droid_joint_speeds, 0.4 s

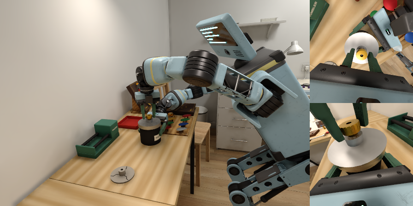R joints 108 -4 -84 63 -66 26 -44, 569 262 51, 9 93 -35, 100 -10 0, 103. L joints -18 144 52 88 120 -79 161, 570 262 138, 0 0 -100, -85 -53 0, 40. Torso joints 294. Base. Camera 264 1026 479, 32 -89 -32, -95 -31 -6

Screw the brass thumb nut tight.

[0.00, 0.00, 0.00, 0.00, 0.00, 0.00, 0.00, 0.13, 0.01, 0.00, -0.02, 0.01, 0.01, 0.02, 0.13, 1.00, 0.000, 0.000, 0.000, 0.000]
